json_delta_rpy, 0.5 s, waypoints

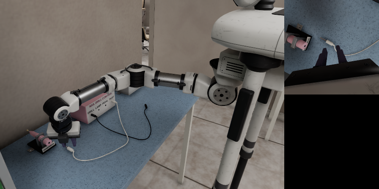R 639 474 61, 25 -19 -95, -65 -76 -3, 30. Base. Camera -17 759 648, 59 -65 -48, -74 -67 0

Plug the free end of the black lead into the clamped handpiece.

{"arm": {"position": {"x": 2.5, "y": -185.9, "z": 12.7}, "rotation": {"roll": 20.2, "pitch": -2.2, "yaw": 4.2}}, "base": {"forward": 0.1, "left": 0.0, "turn_left": 0.0}}
